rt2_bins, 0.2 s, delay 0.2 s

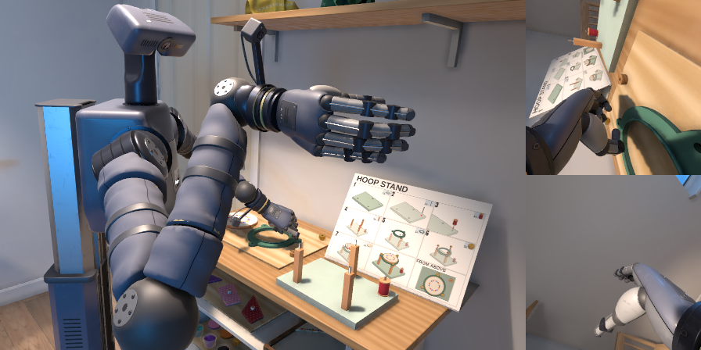R 428 -469 555, 99 -13 0, -13 -99 -7, 96, tips 15 -12 123, 21 106 124, 4 106 125, -13 107 122, -28 104 102. L 468 316 41, 47 44 -76, -68 73 0, 23, tips 16 -21 106, 17 -73 107, 7 -43 74, -10 -40 66, -21 -39 59. Base. Camera 227 -932 600, 11 96 -26, 99 -10 4

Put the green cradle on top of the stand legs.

0 128 128 128 128 128 128 0 128 128 128 128 128 128 128 128 128 128 128 128 128 128 128 128 128 128 128 128 128 195 128 128 128 128 128 128 128 128 128 128 128 128 128 128 128 128 128 128
